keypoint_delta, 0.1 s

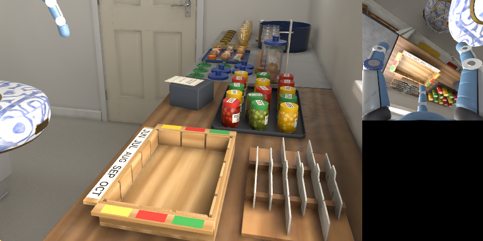R -285 100 621, 0 100 0, 18 0 98, 142, tips 0 -82 147, 71 41 147, -71 41 147. Base. Camera 427, 0 39 92, 100 0 0

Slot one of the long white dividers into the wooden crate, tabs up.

R502500500499501500499501500 B520504495
